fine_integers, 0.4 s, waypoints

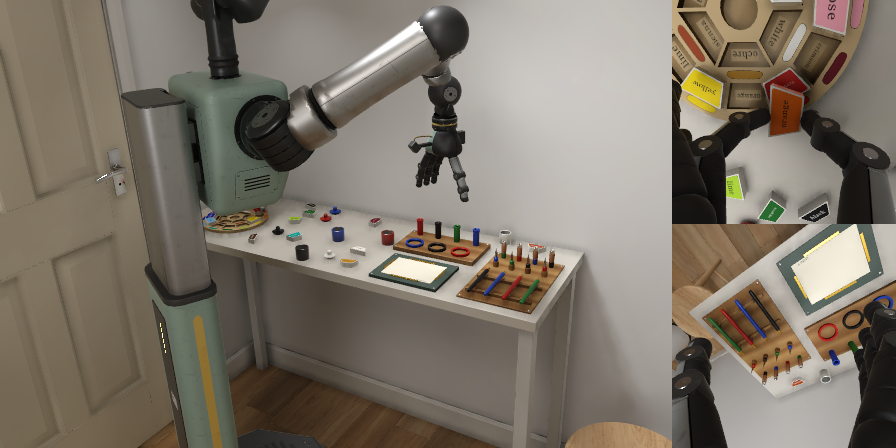R 522 -155 275, 0 0 -100, 0 100 0, 126, tips 0 -75 145, 23 74 147, 0 74 147, -23 74 147. L 340 618 57, -20 7 -98, 61 79 -7, 25, tips 0 23 145, 23 -88 140, 0 -19 147, -23 -91 139. Base. Camera -399 -1347 797, 43 82 -38, 88 -48 -6
52154,-15513,27457,-8,31384,39,12610,0,-7531,14509,2303,7367,14672,0,7367,14672,-2303,7367,14672,33992,61780,5704,-9567,-27731,23,2465,0,2334,14487,2303,-8812,13987,0,-1901,14658,-2303,-9073,13873,0,0,0

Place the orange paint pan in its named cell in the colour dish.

52229,-15531,27405,-9,31393,38,12610,0,-7528,14510,2303,7360,14675,0,7360,14675,-2303,7360,14675,29804,59993,5538,3854,-29200,1628,996,0,1816,14364,2303,-8375,14218,0,-1145,14426,-2303,-8685,14095,-3,-2,-4
